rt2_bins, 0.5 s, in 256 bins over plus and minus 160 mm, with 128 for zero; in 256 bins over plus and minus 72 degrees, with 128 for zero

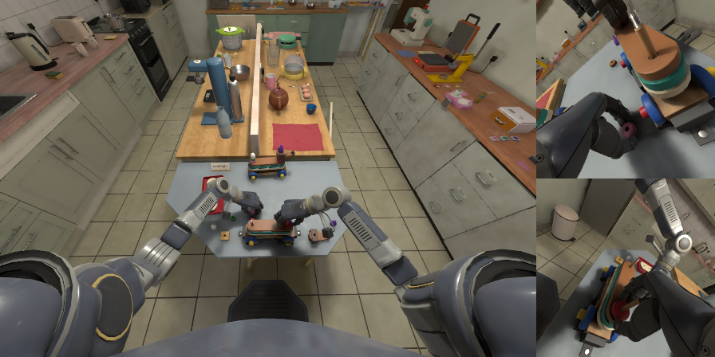R 366 -75 127, 1 9 -100, 6 99 9, 35, tips 15 20 124, 24 69 125, 6 71 126, -10 43 56, -22 42 51. L 466 73 16, 0 0 -100, -8 100 0, 24, tips 15 -27 125, 24 -67 125, 6 -66 125, -10 -40 66, -22 -39 59. Base. Head 0 54. Camera 106 0 794, 58 0 -82, 0 -100 0

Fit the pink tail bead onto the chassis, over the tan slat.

0 127 128 168 128 128 128 116 128 124 128 128 136 128 128 135 128 128 126 134 128 127 132 128 128 128 128 128 128 240 128 122 127 127 131 128 128 131 128 128 128 128 128 128 128 128 128 128 128 128
